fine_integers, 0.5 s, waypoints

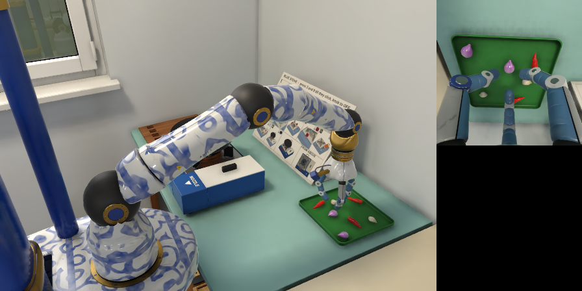R 670 29 67, 0 -1 -100, 46 89 0, 38, tips 0 -27 147, 23 14 146, -24 14 146. Base. Camera 55 -609 738, 32 81 -50, 92 -39 -5
66988,2916,6716,7447,30461,-75,3830,0,-2695,14656,2344,1351,14646,-2371,1382,14637,0,0,0

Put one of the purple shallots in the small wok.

67090,2899,3424,7429,30502,-76,3837,0,-2700,14653,2357,1352,14641,-2373,1394,14631,-1,-8,0
